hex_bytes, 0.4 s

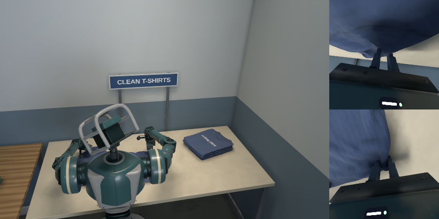R -79 1228 1616, -1 100 4, -14 -4 99, 21. L -555 1227 1635, 16 75 65, -97 1 23, 18. Base. Camera 2045, 2 46 89, 100 -3 0

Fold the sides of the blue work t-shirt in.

8057FE8078097E7800E137FF803803800800800E55800800800
